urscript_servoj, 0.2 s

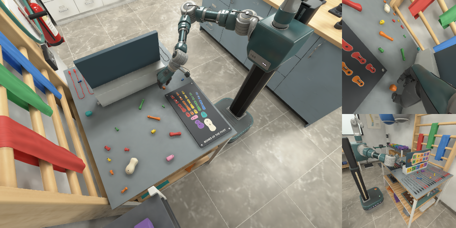R joints 74 69 -91 114 40 -62 54, 533 -288 834, 2 -20 -98, 100 3 1, 17, tips 15 25 124, 15 69 126, 6 43 74, -10 40 66, -22 39 59. Torso joints 638. Base. Camera 878 309 1692, -26 -41 -88, -82 58 -2
servoj([1.2988, 1.2039, -1.5940, 1.9925, 0.6960, -1.0786, 0.9502])
rq_move(211)
set_thumb([0.015, 0.025, 0.124])
set_index([0.015, 0.069, 0.126])
set_middle([0.006, 0.043, 0.074])
set_ring([-0.010, 0.040, 0.066])
set_little([-0.022, 0.039, 0.059])
set_torso([0.638])
set_base([0.000, 0.000, 0.0000])

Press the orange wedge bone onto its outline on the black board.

servoj([1.2753, 1.1879, -1.5987, 1.9737, 0.6685, -1.0654, 0.9701])
set_thumb([0.015, 0.024, 0.124])
set_index([0.015, 0.070, 0.126])
set_ring([-0.010, 0.040, 0.065])
set_little([-0.021, 0.039, 0.059])
set_base([0.000, 0.000, 0.0004])
